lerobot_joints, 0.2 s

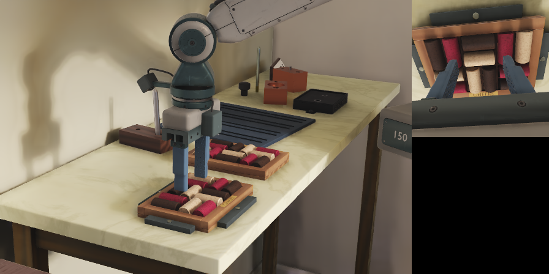R joints -20 61 -50 77 48 64 26, 672 -84 868, 0 0 -100, -89 -47 0, 58. Torso joints 512. Base. Camera 1238 738 1248, -56 -77 -30, -81 58 2
{"j1.pos": -19.5, "j2.pos": 61.2, "j3.pos": -49.8, "j4.pos": 77.1, "j5.pos": 48.2, "j6.pos": 63.5, "j7.pos": 25.7, "grip.pos": 53, "t1.pos": 512.1, "forward.pos": 0.0, "left.pos": 0.0, "turn_left.pos": 0.0}

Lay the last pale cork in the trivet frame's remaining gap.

{"j1.pos": -20.4, "j2.pos": 59.0, "j3.pos": -51.7, "j4.pos": 76.7, "j5.pos": 47.0, "j6.pos": 66.4, "j7.pos": 26.4, "grip.pos": 73, "t1.pos": 511.1, "forward.pos": 0.0, "left.pos": 0.0, "turn_left.pos": 0.0}
